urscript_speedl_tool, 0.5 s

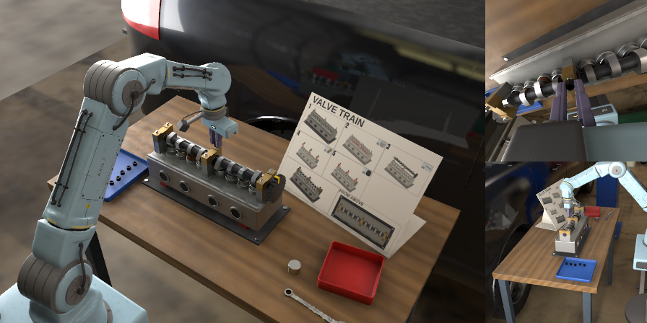R -81 833 1091, 0 100 0, 70 0 -71, 12. Base. Camera 1030, 0 64 77, 100 0 0

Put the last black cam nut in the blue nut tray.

speedl(in_tool([-0.010, 0.006, 0.000, 0.00, -0.01, -2.12]), a=5)
rq_move(255)
set_base([0.000, 0.000, 0.000])
